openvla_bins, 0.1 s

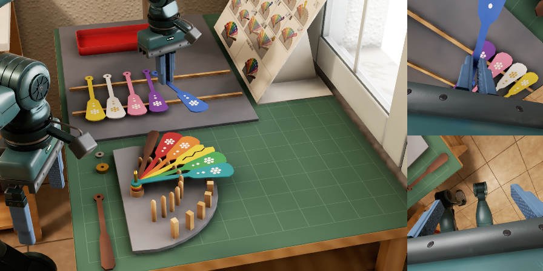R -231 102 911, 0 82 58, -15 57 -81, 110. L -85 -131 1429, -1 82 58, -82 33 -47, 9. Base. Camera 808, 0 -82 -58

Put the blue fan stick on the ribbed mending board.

128 128 128 128 128 128 255 128 119 145 128 139 137 0 128 128 128
